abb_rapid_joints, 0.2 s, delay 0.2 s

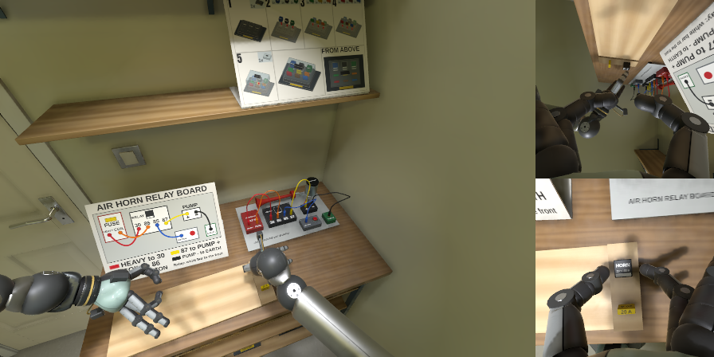R joints 5 12 -38 106 13 -76 109, 528 -59 77, 50 7 -86, 15 -99 0, 38, tips 0 -29 145, 23 102 130, 0 27 147, -23 103 129. L joints 58 79 -87 115 -31 16 -42, 446 221 188, 20 -72 -66, 97 26 1, 21, tips 0 21 129, 23 -103 129, 0 -18 130, -23 -102 129. Torso joints 905. Base. Camera 137 -13 791, 75 -14 -64, -18 -98 0
T_ROB_R: MoveAbsJ [5.0,12.1,-38.2,106.0,13.4,-75.9,108.5], vmax, fine, tool0;
T_ROB_R: g_MoveTo 37.7;
T_ROB_R: Set_thumb [0.0,-28.7,144.9];
T_ROB_R: Set_index [23.0,102.3,129.5];
T_ROB_R: Set_middle [0.0,26.7,146.6];
T_ROB_R: Set_ring [-23.0,102.9,128.8];
T_ROB_L: MoveAbsJ [58.3,78.9,-86.8,115.5,-31.0,16.3,-42.5], vmax, fine, tool0;
T_ROB_L: g_MoveTo 21.0;
T_ROB_L: Set_thumb [0.0,20.5,129.1];
T_ROB_L: Set_index [23.0,-102.6,129.0];
T_ROB_L: Set_middle [0.0,-18.2,130.4];
T_ROB_L: Set_ring [-23.0,-102.4,129.0];
Set_torso [904.7];
Set_base [0.0,0.0,0.0];

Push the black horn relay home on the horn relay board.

T_ROB_R: MoveAbsJ [2.8,10.2,-35.4,102.0,10.1,-70.1,106.2], vmax, fine, tool0;
T_ROB_R: Set_thumb [0.0,-28.8,144.8];
T_ROB_R: Set_index [23.0,101.5,129.7];
T_ROB_R: Set_middle [0.0,26.7,146.5];
T_ROB_R: Set_ring [-23.0,103.3,128.2];
T_ROB_L: g_MoveTo 21.3;
T_ROB_L: Set_thumb [0.0,20.4,129.2];
T_ROB_L: Set_index [23.0,-101.9,129.7];
T_ROB_L: Set_middle [0.0,-18.3,130.3];
T_ROB_L: Set_ring [-23.0,-102.9,128.7];
